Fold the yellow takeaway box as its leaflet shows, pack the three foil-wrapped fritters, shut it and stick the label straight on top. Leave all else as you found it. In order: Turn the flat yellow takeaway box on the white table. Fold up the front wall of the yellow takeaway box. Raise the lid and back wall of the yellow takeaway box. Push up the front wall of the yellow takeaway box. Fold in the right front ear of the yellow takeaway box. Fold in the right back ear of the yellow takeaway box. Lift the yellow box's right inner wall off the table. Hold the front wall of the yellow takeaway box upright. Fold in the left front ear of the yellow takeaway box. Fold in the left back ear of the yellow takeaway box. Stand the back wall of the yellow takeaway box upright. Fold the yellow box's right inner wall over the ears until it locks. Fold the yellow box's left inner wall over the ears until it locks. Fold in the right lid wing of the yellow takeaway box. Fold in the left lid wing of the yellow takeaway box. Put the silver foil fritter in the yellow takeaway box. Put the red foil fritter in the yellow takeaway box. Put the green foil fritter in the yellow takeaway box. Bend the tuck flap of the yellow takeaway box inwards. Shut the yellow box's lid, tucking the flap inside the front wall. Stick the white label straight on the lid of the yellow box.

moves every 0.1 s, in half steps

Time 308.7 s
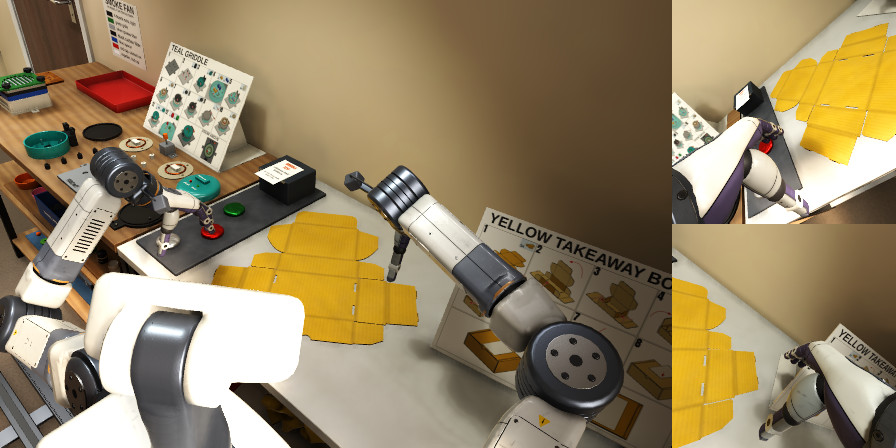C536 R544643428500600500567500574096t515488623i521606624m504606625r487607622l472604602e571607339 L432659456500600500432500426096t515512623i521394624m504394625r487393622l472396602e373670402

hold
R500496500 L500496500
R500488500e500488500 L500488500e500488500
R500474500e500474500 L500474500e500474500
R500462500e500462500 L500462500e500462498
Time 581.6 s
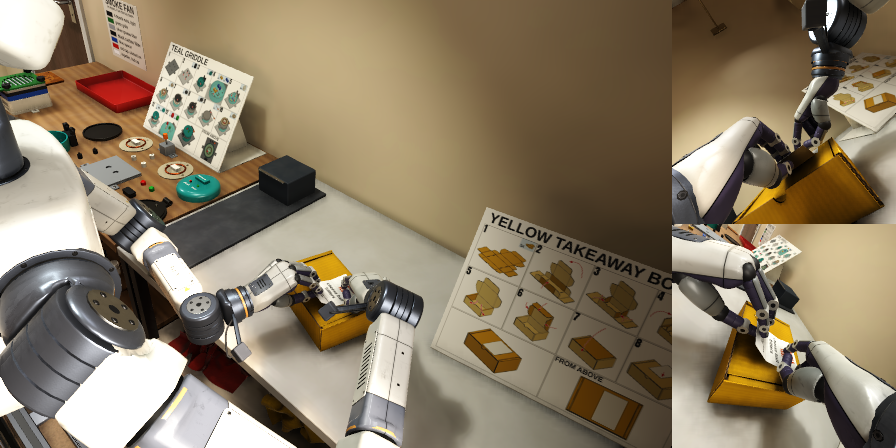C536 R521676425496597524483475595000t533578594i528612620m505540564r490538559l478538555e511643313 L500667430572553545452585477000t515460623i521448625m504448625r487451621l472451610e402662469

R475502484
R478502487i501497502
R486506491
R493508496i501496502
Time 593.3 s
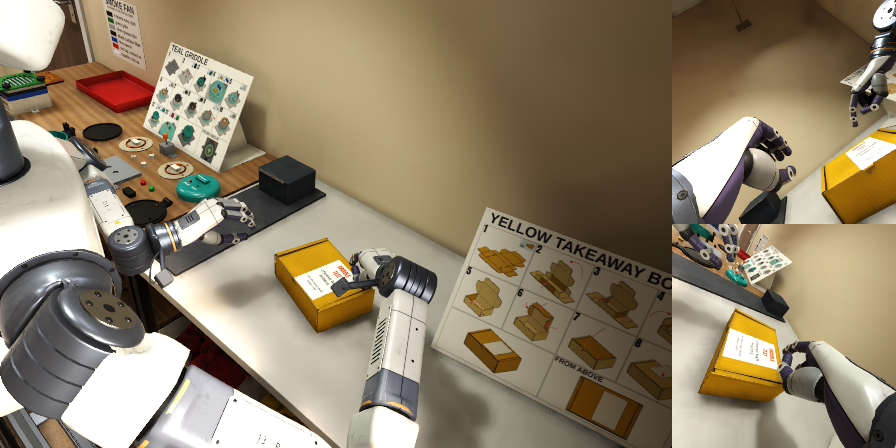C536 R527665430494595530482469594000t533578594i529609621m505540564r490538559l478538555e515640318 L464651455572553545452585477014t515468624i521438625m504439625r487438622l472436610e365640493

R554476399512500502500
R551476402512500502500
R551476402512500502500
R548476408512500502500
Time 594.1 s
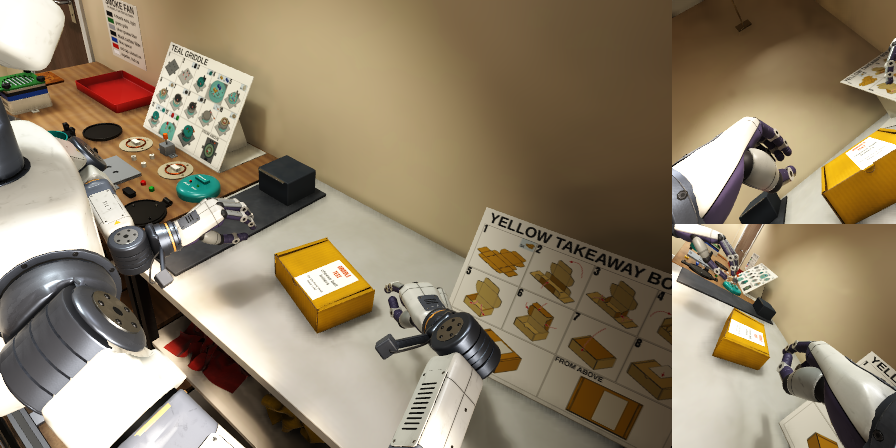C536 R540658405493591540483459590000t533578594i529609621m505540564r490538559l478538555e510634294 L464651456572553545452585476014t515468624i521438625m504439625r487438622l472436610e365640493

R460512516494500499500
R422524533488500498500
R399530544484500497500
R403528545482500496500
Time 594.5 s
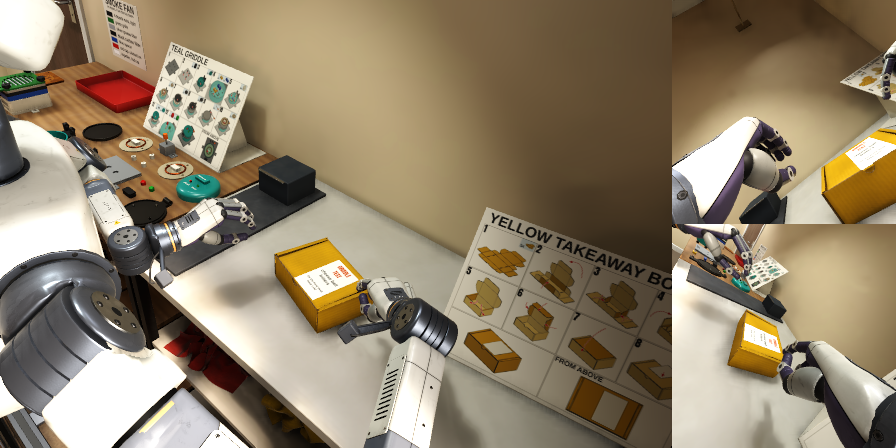C536 R525663411494594532483467593000t533578594i529609621m505540564r490538559l478538555e510635296 L464651455572553545452585476014t515468624i521438625m504439625r487438622l472436610e365640493

R401530543482498498500
R407532542484500497500
R429534545492500498500e503524544
R456538544
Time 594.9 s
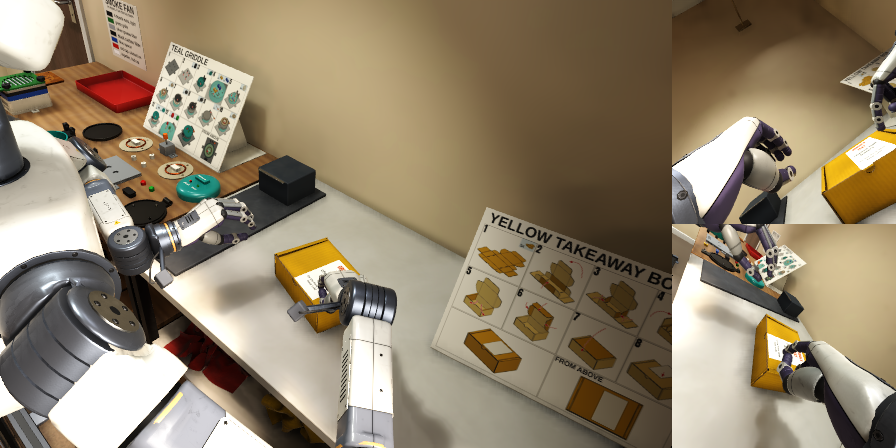C536 R509670419496597524482476595000t533578594i529609621m505540564r490538559l478538555e511639304 L464651455572553545452585476014t515468624i521438625m504439625r487438622l472436610e365640493

R479538530
R491534514
R500530502
R500526500500500500500
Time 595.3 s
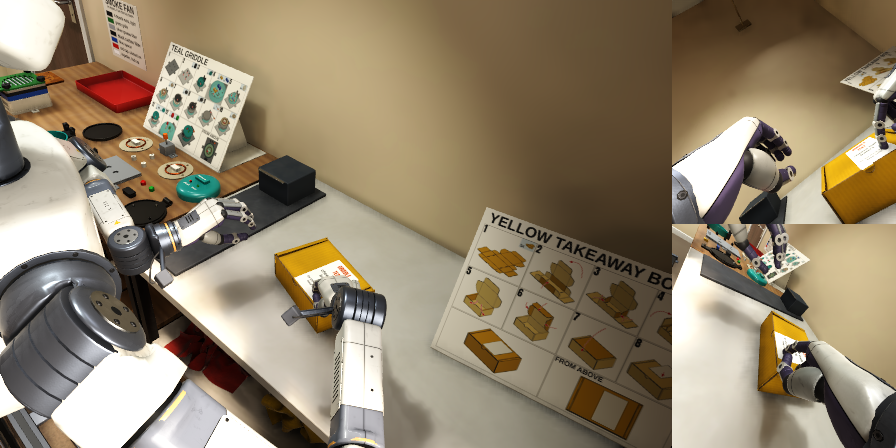C536 R507676422496597524482475595000t533578594i529610621m505540564r490538559l478538555e510643307 L464651455572553545452585476014t515468624i521438625m504439625r487438622l472436610e365640493

R500516500
R500506500
R500488500
R497470504
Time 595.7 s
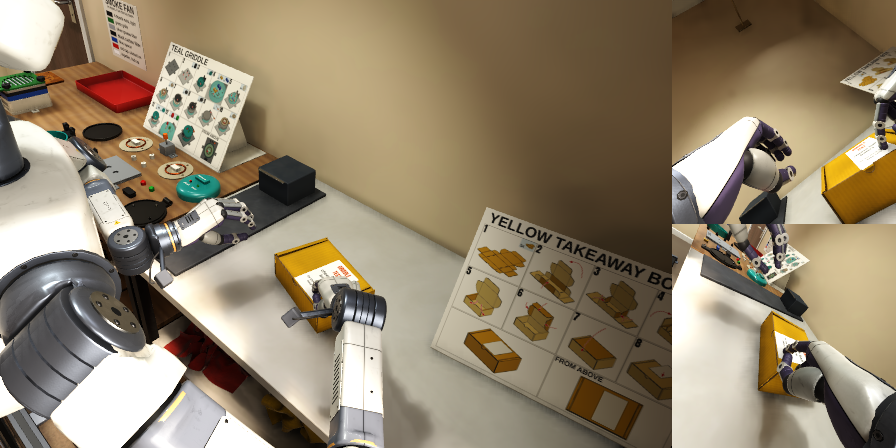C536 R507675422495597525482475595000t533578594i529610621m505540564r490538559l478538555e510643307 L464651455572553545452585477014t515468624i521438625m504439625r487438622l472436610e365640493

R487470522
R475484540
R470502547
R473506543
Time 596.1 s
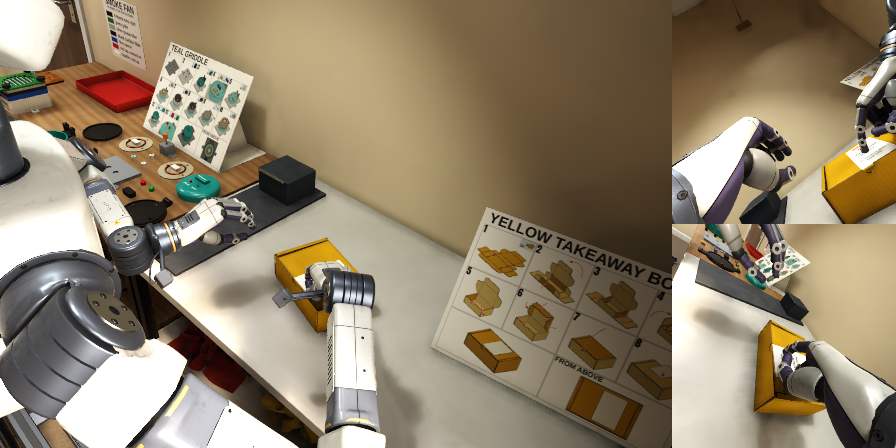C536 R502673430495597524482476595000t533578594i529610621m505540564r490538559l478538555e511645314 L464651456572553545452585476014t515468624i521438625m504439625r487438622l472436610e365640493

R484512525
R494520509
R500524500
R500522500
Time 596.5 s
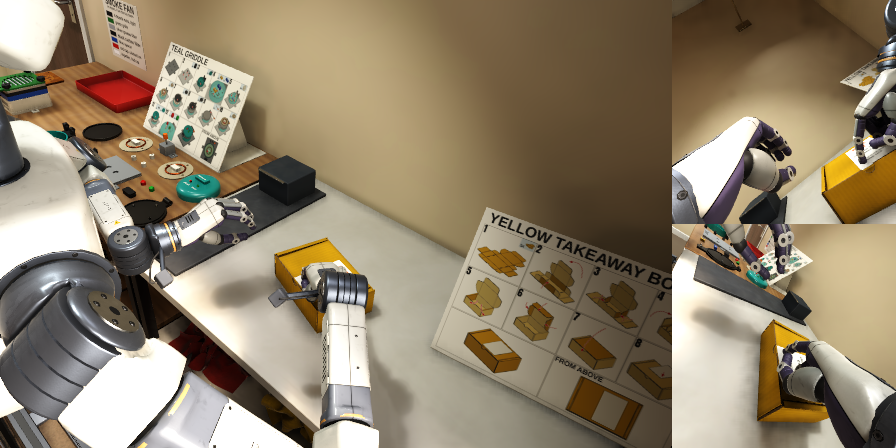C536 R501676432496597524482475595000t533578594i529610621m505540564r490538559l478538555e510647317 L464651455572553545452585477014t515468624i521438625m504439625r487438622l472436610e365640493

R500514500
R500508500
R500488500
R504470501
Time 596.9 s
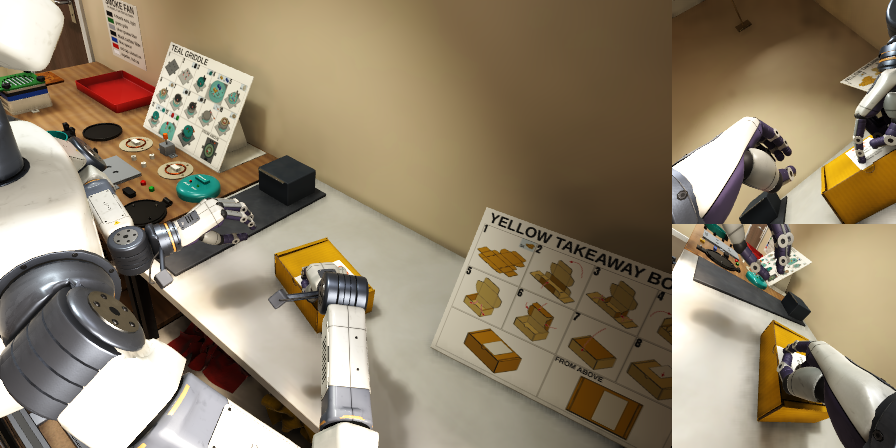C536 R501675432495597525482475595000t533578594i529610621m505540564r490538559l478538555e509647317 L464651455572553545452585477014t515468624i521438625m504439625r487438622l472436610e365640493

R529470498
R554486497
R552506495
R535518497
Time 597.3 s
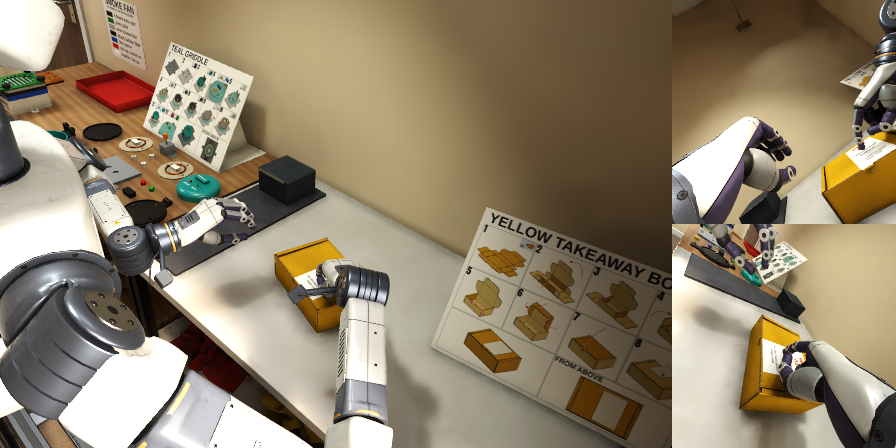C536 R509674431495597524482476595000t533578594i529610621m505540564r490538559l478538555e512644317 L464651455572553545452585477014t515468624i521438625m504439625r487438622l472436610e365640493

R515524499
R504526501
hold
hold
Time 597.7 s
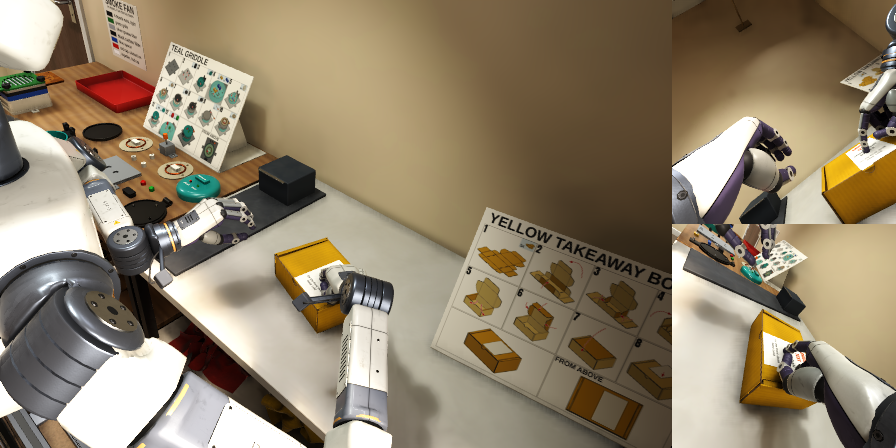C536 R511677431495597525482475595000t533578594i529611621m505540564r490538559l478538555e511645316 L464651455572553545452585477014t515468624i521438625m504439625r487438622l472436610e365640493

R500492500
R500476502
R500462502
R503456495
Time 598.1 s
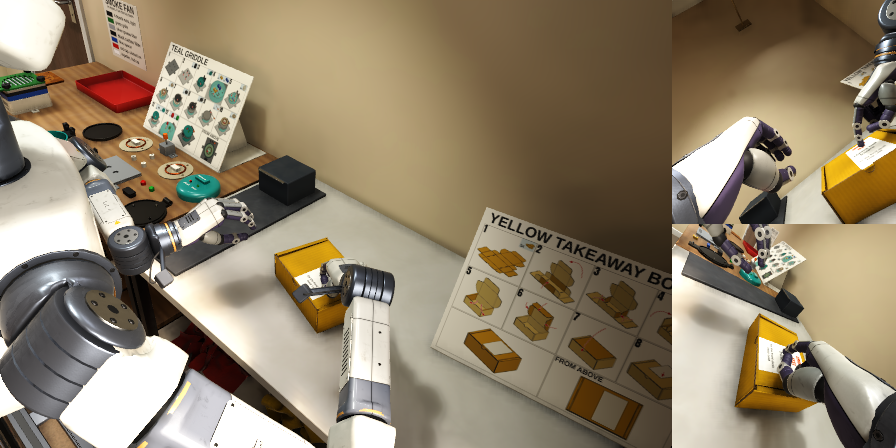C536 R511671432496597524482475595000t533578594i529610621m505540564r490538559l478538555e512644317 L464651456572553545452585476014t515468624i521438625m504439625r487438622l472436610e365640493

R525462470504500501500
R548470445510500502500
R564476428512500502500
R565476424512500502500
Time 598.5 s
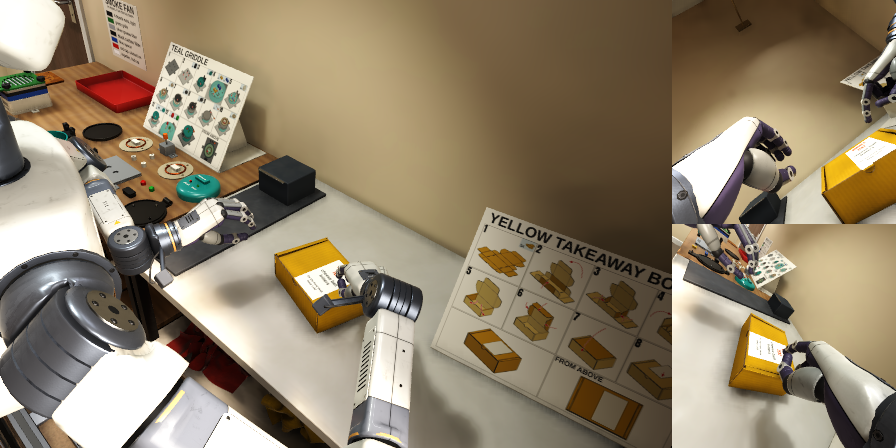C536 R520665420495595530482469594000t533578594i529610621m505540564r490538559l478538555e513639307 L464651455572553545452585477014t515468624i521438625m504439625r487438622l472436610e365640493

R564476428512500502500
R562476427512500502500
R562476429512500502500
R559476431512500502500
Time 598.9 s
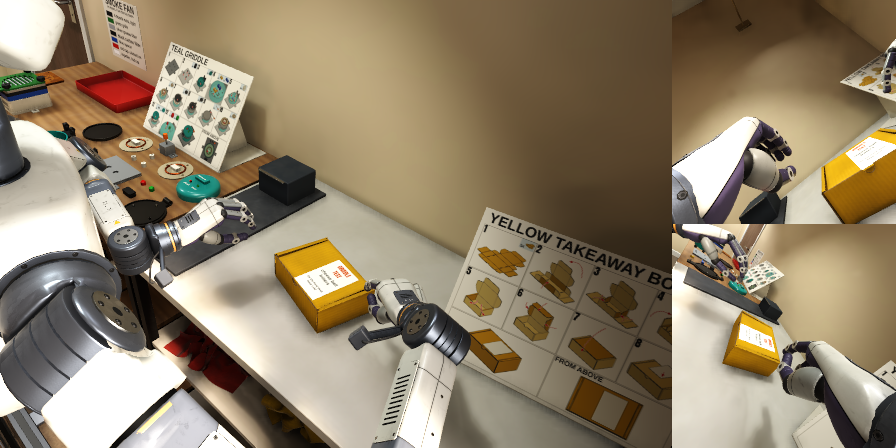C536 R533660406493592538483461591000t533578594i529610621m505540564r490538559l478538555e510634294 L464651455572553545452585476014t515468624i521438625m504439625r487438622l472436610e365640493

R540484455
hold
hold
hold
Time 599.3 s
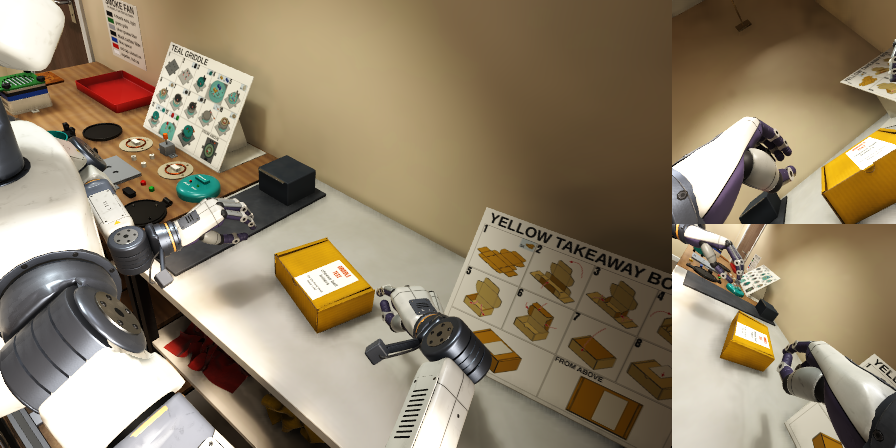C536 R536658402493591540483459590000t533578594i529610621m505540564r490538559l478538555e509633291 L464651456572553545452585476014t515468624i521438625m504439625r487438622l472436610e365640493

hold
hold
Lt500512500i500488500m500488500r500488500l500490500
Lt500524500i500478500m500476500r500480500l500479500
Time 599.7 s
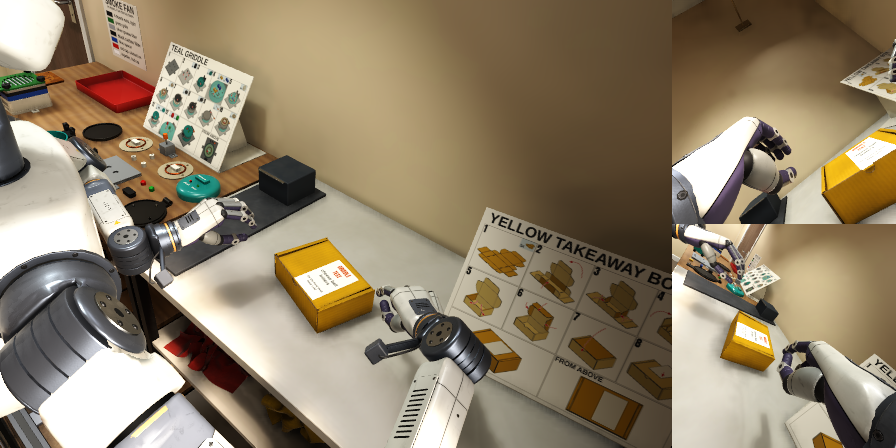C536 R536658402493591540483459590000t533578594i529610621m505540564r490538559l478538555e509633291 L464651455572553545452585477026t515474625i521432625m504433625r487432622l472431610e365640493

Lt500533500i500467500m500470501r500472501l499470497
Lt501532499i500467499m500468500r500466500l499474494
Lm500477500l501482493
Lt500512498r500485498l501489495
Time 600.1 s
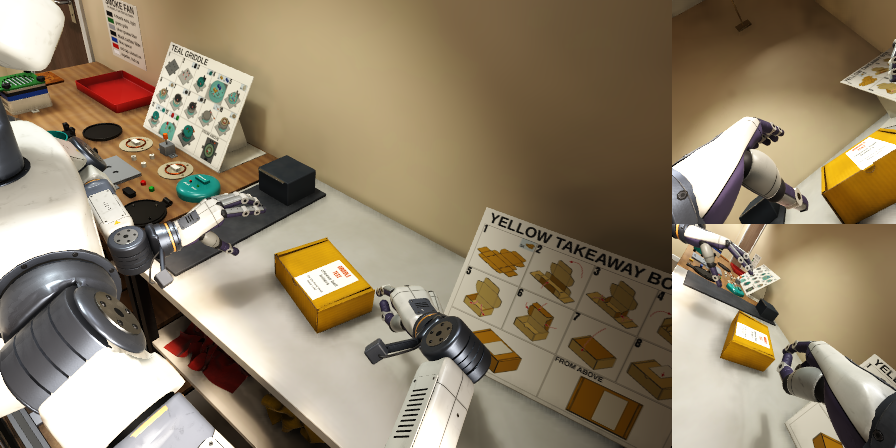C536 R536658402493591540483459590000t533578594i529610621m505540564r490538559l478538555e509633291 L464651455572553545452585476096t516509624i521395624m504396626r487396622l472399604e365640493

hold
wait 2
Rt499498503m500500501
Rt498485516i498499501m500498511r500498504l500499501
Rt493456530i495498502m500511540r500496524l502496514
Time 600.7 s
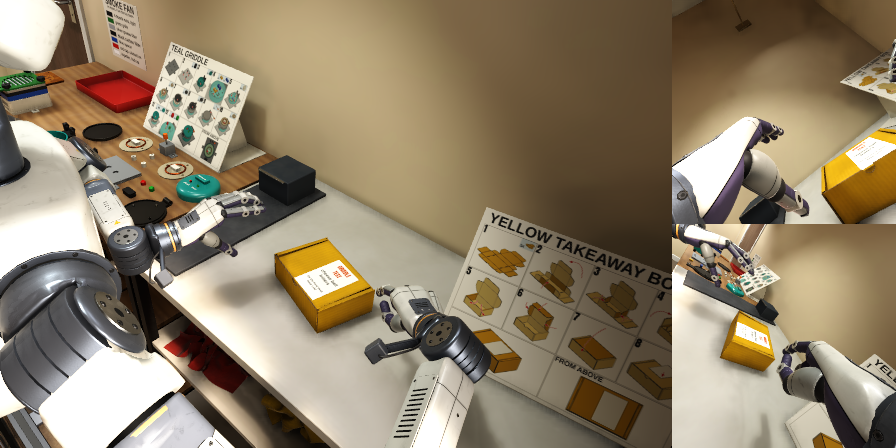C536 R536658402493591540483459590000t532575599i528609622m505539567r490537560l478537555e509633291 L464651455572553545452585476096t515512623i521395624m504394626r487393621l472395602e365640493

Rt489429528i493495503m499542557r498525557l500507541
Rt487432515i494497502m499565547r497556557l495541552
Rt488449500i497498501m499556521r498570535l493570532
Rt492474495r499543508l496555508
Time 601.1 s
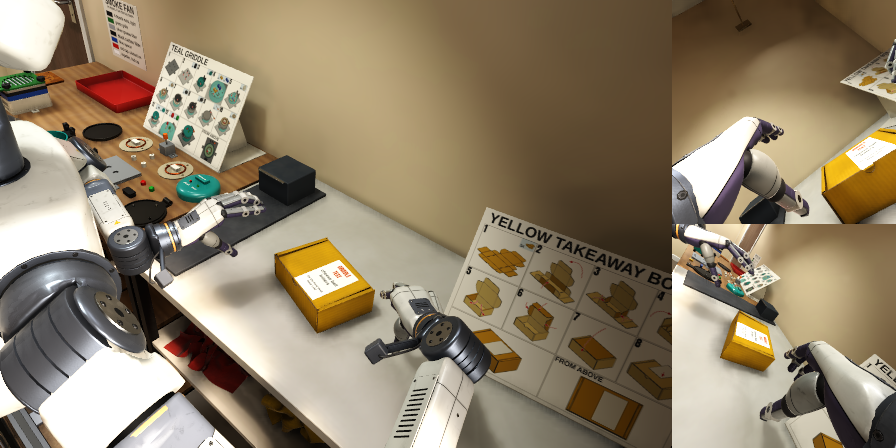C536 R536658402493591540483460590086t519499626i521606624m504596626r488584623l475573610e509633291 L464651455572553545452585476096t515512623i521395624m504394626r487393621l472395602e365640493

Rm500511499r500518499
Rr500509498l500508497
Rm500502500r500507499
hold
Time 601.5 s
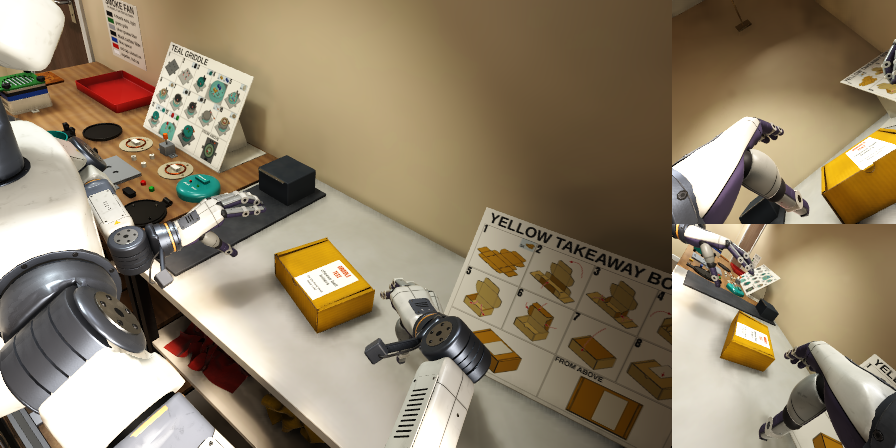C536 R536658402493591540483459590096t515488623i521606624m504606626r488606622l473602604e509633291 L464651455572553545452585476096t515512623i521395624m504394626r487393621l472395602e365640493

Rl499503498
hold
hold
Rl500500501
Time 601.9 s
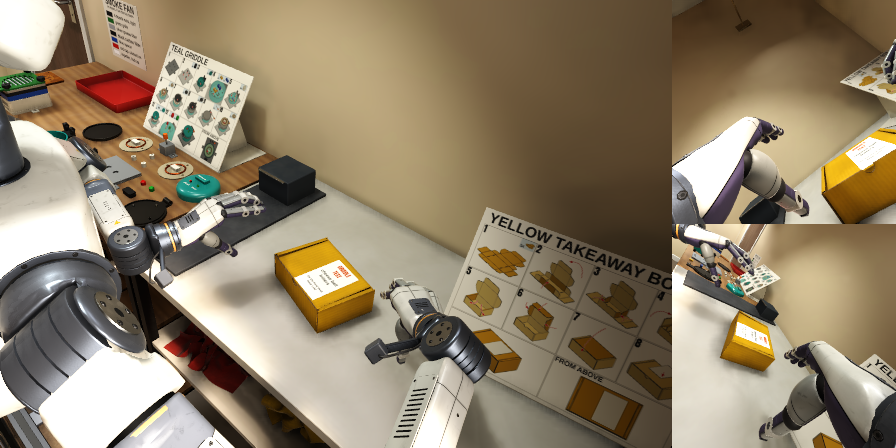C536 R536658402493591540483459590096t515488623i521606624m504606626r488607622l472604602e509633291 L464651455572553545452585476096t515512623i521395624m504394626r487393621l472395602e365640493

Rl501498501
Rl500500501
hold
hold
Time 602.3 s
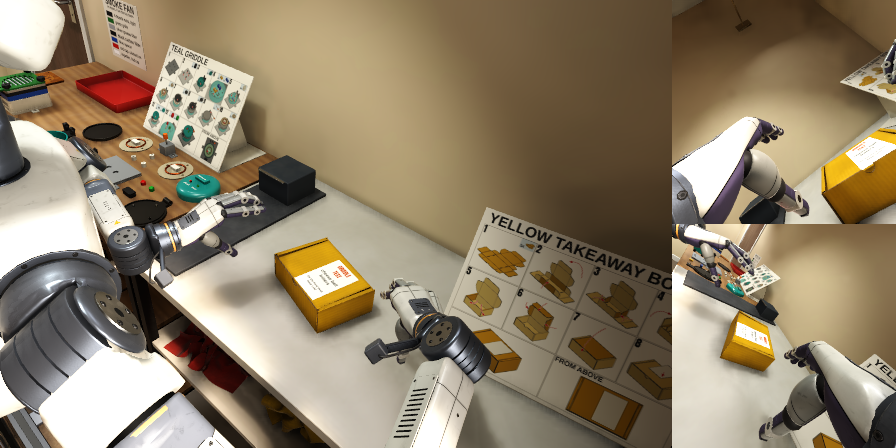C536 R536658402493591540483459590096t515488623i521606624m504606626r488607622l472603603e509633291 L464651455572553545452585476096t515512623i521395624m504394626r487393621l472395602e365640493

hold
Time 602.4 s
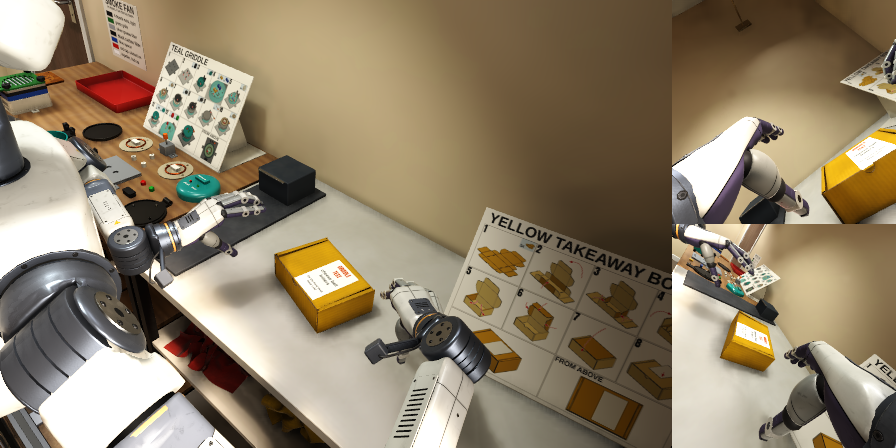C536 R536658402493591540483459590096t515488623i521606624m504606626r488607622l472604602e509633291 L464651455572553545452585476096t515512623i521395624m504394626r487393621l472395602e365640493

Rl500500501
hold
Rl501500500
Rl500501499
Rl500502499
done
